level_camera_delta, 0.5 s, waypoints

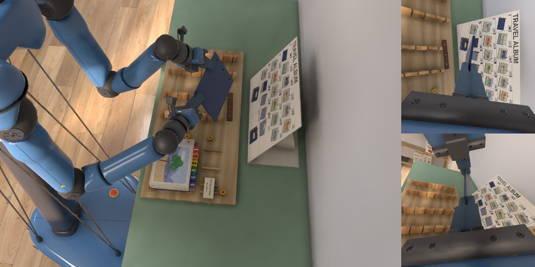R -5 1107 907, 43 15 89, 79 -53 -29, 3. L 32 1091 1040, 61 71 35, 80 -53 -29, 3. Base. Camera 1399, 0 82 57, 100 0 0

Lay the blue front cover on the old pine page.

R500500499500500500497 L499498502500500500521 B500500500
